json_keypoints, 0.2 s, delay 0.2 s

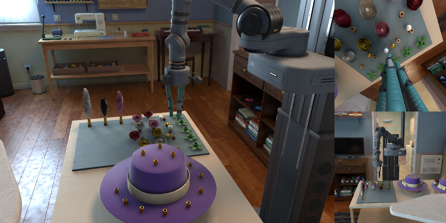R 384 -192 854, 0 1 -100, 11 -99 -1, 29. Camera 652 831 1336, -20 -89 -41, -98 22 0
{"arm": {"points": [383.5, -193.2, 974.1, 380.9, -167.8, 854.3, 386.2, -216.5, 853.9]}}

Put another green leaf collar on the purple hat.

{"arm": {"points": [353.3, -290.6, 973.5, 350.9, -266.2, 853.5, 356.2, -314.9, 853.5]}}
